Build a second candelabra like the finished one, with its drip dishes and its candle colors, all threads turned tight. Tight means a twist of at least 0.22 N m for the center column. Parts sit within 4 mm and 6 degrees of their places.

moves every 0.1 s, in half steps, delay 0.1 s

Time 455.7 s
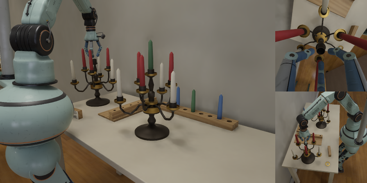C516 R427531596500600500418500443042t500471646i525515647m475514647e414431518

R502508499
R503516500
R503528500
R503536500
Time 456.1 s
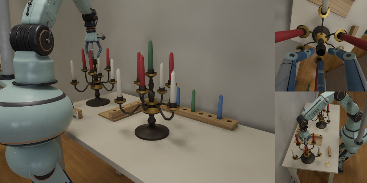C516 R428535595500600500418500443042t500471646i525515647m475514647e415433520

R503532500
R502522499
R500510500
hold
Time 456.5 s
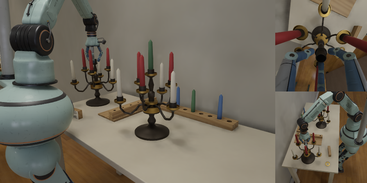C516 R428540596500600500418500443042t500471646i525515647m475514647e415434521

hold
R500500500t500505500i495497500m505497500
hold
Ri495497500
Rt500505500i495497500m505497500
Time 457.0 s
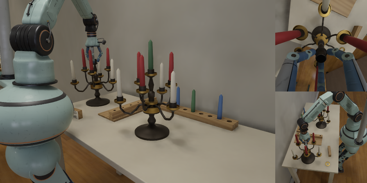C516 R428540596500600500418500443033t500476646i521512647m479512647e415434521

Ri495497500m505497500
Rt500505500i495497500m505497500
Rt500499500i499499499m505497500
Rt500504498i493496496m506497497
Rt500514494i482489490m517490490
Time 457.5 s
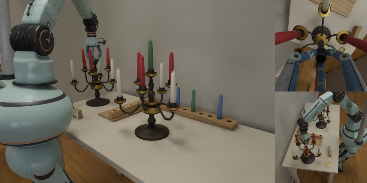C516 R428540596500600500418500443025t500478646i518510647m484509647e415434521

Rt500518492i477487487m521488487
hold
Rm519488488
hold
Rt500517492i477487487m521487487
Rt500519490i475486484m523486484
R500498500500502500500t500522488i471484480m527484480
R500498500500514500500
R500498500500526500500
R500498500500530500500m526483481
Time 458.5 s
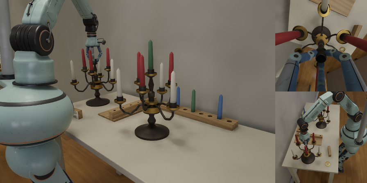C516 R428540596500600500414500449022t500480646i518509646m486510646e415434522

R500498500500528500500
R502498499500524500500
R502498499501520502500i469487480m523481481
R502498499501514502500
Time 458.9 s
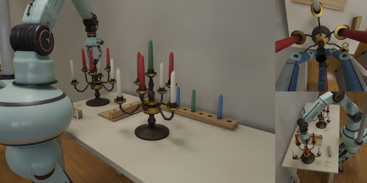C516 R428540596500600500406500466022t500480646i519507646m487511646e415434522

R502498499500510500500i468488480
R502498499500508500500m523480481
R500498497500508500500
R500498497500508500500i468489480m522479481
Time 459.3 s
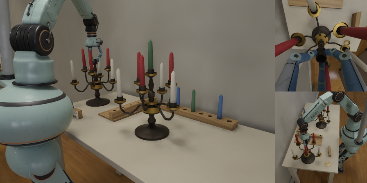C516 R428540596500600500404500472022t500480646i519508646m487511646e415434522

R502498499500506500500
R502498499500506500500
R502498499500508500500
R502498499500508500500
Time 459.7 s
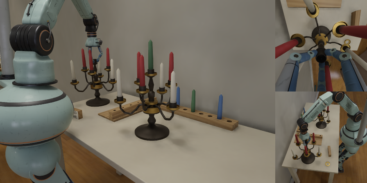C516 R428540596500600500403500476022t500480646i518508646m486510646e415435522

R502498499500508500500
R502498499500508500500t501522488i467489480m522478481
R502498499500508500500
R502498499500508500500
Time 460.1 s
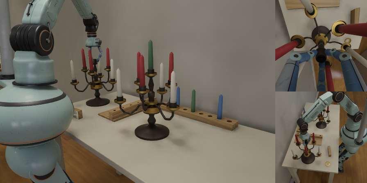C516 R428540596500600500402500481022t500480646i518509646m486510646e415435522

R502498499500508500500
R502498499500508500500
R502498499500508500500
R502498499501508502500
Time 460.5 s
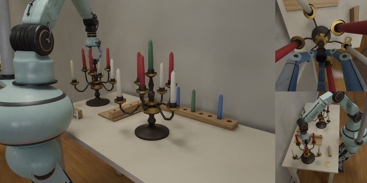C516 R428540596500600499401500486022t500480646i517510646m486510646e415435522

R502498499503508500500t501522488m521477482
R502498499502508499500
R502498499500508500500
R502498499500508500500
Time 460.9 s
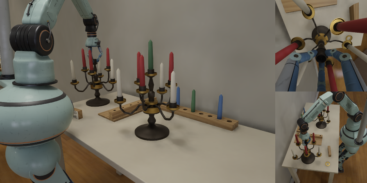C516 R428540596500600500401500490022t500480646i517510646m486510646e415434522

R500500500500500500500
hold
hold
hold
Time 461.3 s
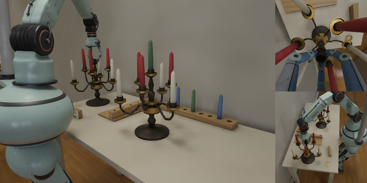C516 R428540596500600500401500490022t500480646i517510646m486510646e415435522

hold
R502500499500512500500
R502500499500524500500
R502500499500528500500
R502500499500526500500t501522488m521476481
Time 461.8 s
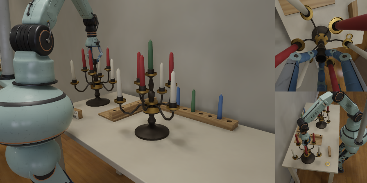C516 R428540596500600500400500498022t500480646i517511646m486510646e415435522

R502500499500518500500t501522488i471485480
hold
hold
Rt501517492i478488487m518484487
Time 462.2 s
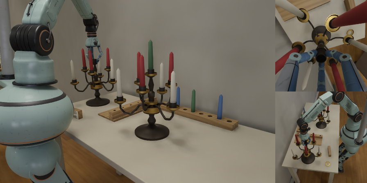C516 R428540596500600500400500509022t500480646i516512647m487510646e415435522

Rt500506498i492496497m506493497
Rt500499500i501501500m499500500
Rt500497500i502502500m497501500
Rt500495500i503502500m495501500
Rt500490500i509504500m488504500
Rt500492500i508503500m487504500
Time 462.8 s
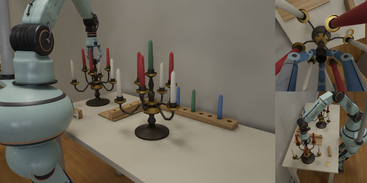C516 R428540596500600500401500510033t500474646i520514647m481512646e415435522

Rt500496500i506501500m492503500
Rm497501500
Rm501500500
R500498500
R500490500
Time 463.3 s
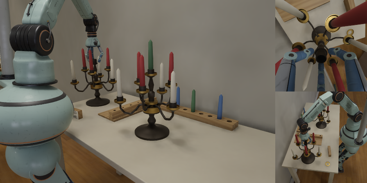C516 R428540596500600500401500510045t500470646i526515647m474515646e415435522

R500480500
R500464500
R500446500t500494500i506503500m494503500
R499428496t500489500i510506500m490506500
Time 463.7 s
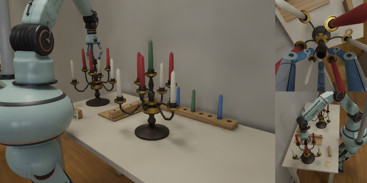C516 R428533596500600500401500510046t500469646i527516647m473516646e415432519

R499418486i509505500
R496424463m494503500
R494438438
R492462409
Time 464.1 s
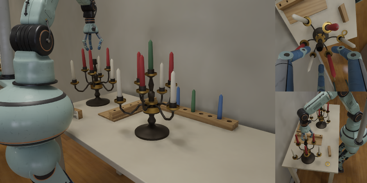C516 R427517588500600500401500510066t500459646i535521647m464521646e413424508

R489482391500498500500
R488492376
R489498371
R489500371
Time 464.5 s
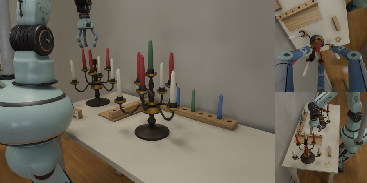C516 R425514562500600501400500509067t500459646i536521647m464520646e409414485

R489500373
R486504373
R484508384
R480522411
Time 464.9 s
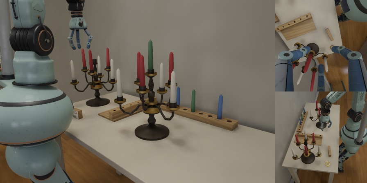C516 R422515535500600502400500509067t500459646i536521647m464520646e404410461

R472542443
R462564484
R454582519498498501500
R450592543498498501500
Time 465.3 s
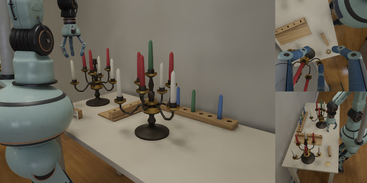C516 R414528530500600501400500509067t500459646i536521647m464520646e405410464

R446600551
R444604558
R444604558
R444604558
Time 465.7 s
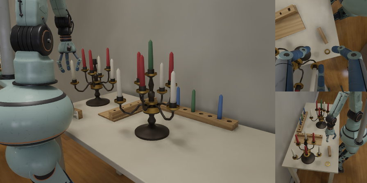C516 R402550542501600499400501509067t500459646i536521647m464521646e405416493

R444604558
R445604559502498503500
R447602558
R445604556
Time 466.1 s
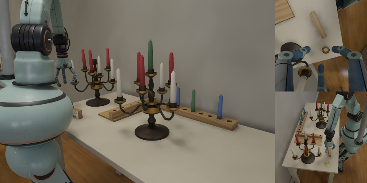C516 R391573554500600499400500508067t500459646i536521647m464521646e399431520

R447604555
R455598549503500500500
R463592540
R474578528
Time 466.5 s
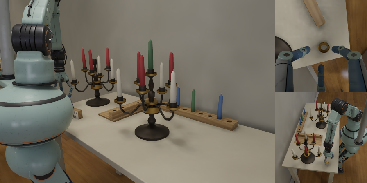C516 R380594564500600499400500508067t500459646i536521647m464520646e391450537

R484560518
R493540511
R498524504
hold
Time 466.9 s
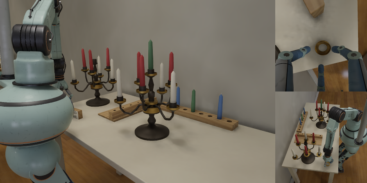C516 R378604567500600500400500508067t500459646i536521647m464520646e388459542

hold
hold
R500504497
R501506494
R499508493
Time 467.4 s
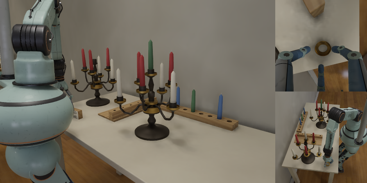C516 R378604566500600500400500508067t500459646i536521647m464521646e388459542

R499508493
R499508493
R499508493
R499508493
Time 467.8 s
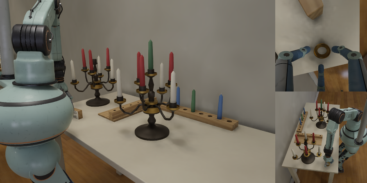C516 R378606565500600500400500508067t500459646i536521647m464521646e388460543

R499508496
R499508498
R500508500
R500508500
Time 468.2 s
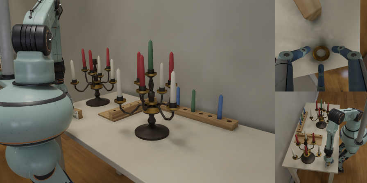C516 R378608564500600500400500508067t500459646i536521647m464520646e388462543

R500506500
R500506500
R500508500
R500508500
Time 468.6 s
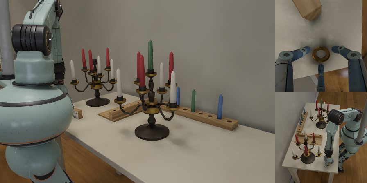C516 R378609564500600500400500508067t500459646i536521647m464521646e387463544

R501508502
R500500500
hold
hold
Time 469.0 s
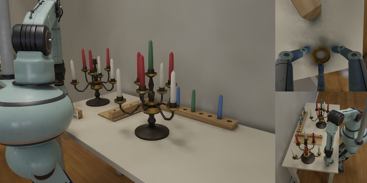C516 R378610564500600500400500508067t500459646i536521647m464521646e387464544

hold
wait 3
R500502503500498500500
hold
R500502503
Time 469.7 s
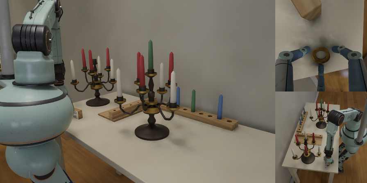C516 R378610564500600500400500507067t500459646i537521647m464521646e387464544

hold
hold
Rt500502500i497499500m502499500
Rt500505500i495498500m504498500
hold
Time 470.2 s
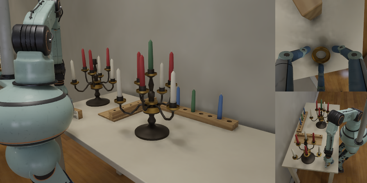C516 R378610564500600500400500507065t500460646i536520647m465520646e387464544

Rt500505500m504498500
R501500502t500505500i495498500m504498500
Rt500505500i495498500m504498500
Rt500505500i495497500m504498500
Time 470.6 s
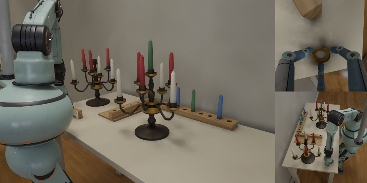C516 R378610564500600500400500507056t500466646i532519647m469518646e388464544

Rt500505500i496497500m504498500
Rt500505500i496497500m504497500
Rt500502499i497498499m502498499
R500502500t500505498i493496498m507496498
Rt500506498i490495497m509495497
Ri491495497
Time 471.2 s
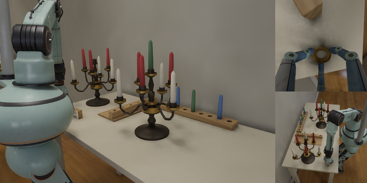C516 R378610564500600500400500507049t500470646i529517646m472517646e387464544

Rt500506498
hold
hold
R501502502
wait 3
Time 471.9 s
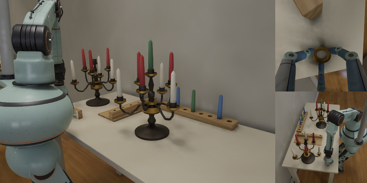C516 R378610564500600500400500507048t500470646i529517646m472517646e388464544

R500498500
R500494500
R498490501
R500486500
R500482500
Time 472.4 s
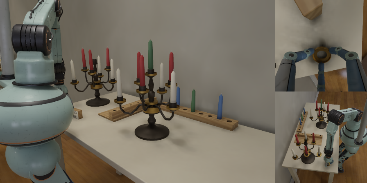C516 R378609564500600500400500507048t500470646i529517646m472517646e388463544

R500482500m507494498
hold
hold
R500500500
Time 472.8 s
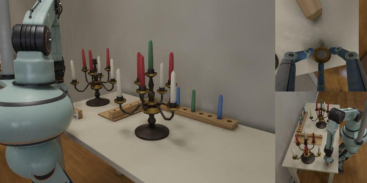C516 R378606564500600500400500507048t500470646i529517646m471516647e388460543

hold
R500498500
R500494500
R502486499
R506472495
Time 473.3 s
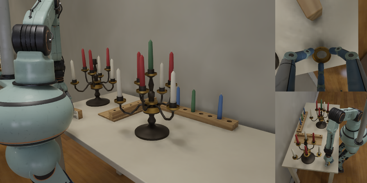C516 R378604564500600500400500507048t500470646i529517646m471516647e388459542

R511460488
R518448483i493496498m509496497
R525440477
R530434471
